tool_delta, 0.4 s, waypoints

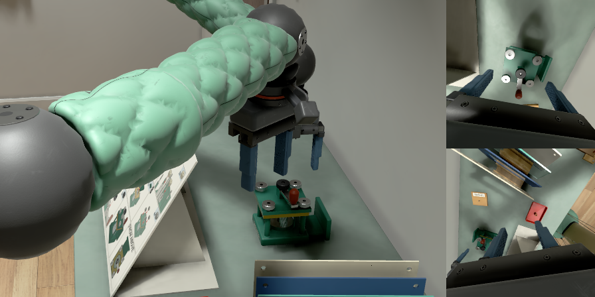R 72 532 938, 0 100 0, -72 0 -70, 58. L 133 690 1253, 0 100 0, 99 0 15, 110. Camera 845, 1 46 89, 100 -2 0

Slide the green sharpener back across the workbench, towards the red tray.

R500500500 L500499584500500499500
